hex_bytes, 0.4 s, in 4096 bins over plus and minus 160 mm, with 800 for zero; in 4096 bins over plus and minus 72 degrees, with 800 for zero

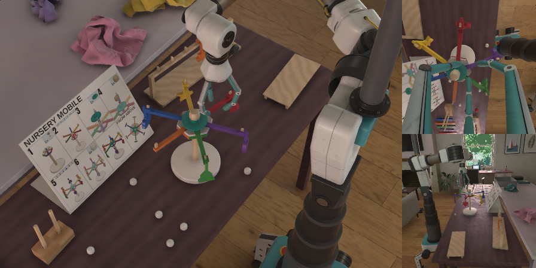R 31 1279 1088, -1 100 2, 36 3 -93, 47, tips 0 -30 199, 26 15 199, -26 15 199. Base. Camera 1574, -1 79 61, 100 1 0

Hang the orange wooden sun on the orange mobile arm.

A5F3C07E78047F9772BB1800800800800800800800800800800800800
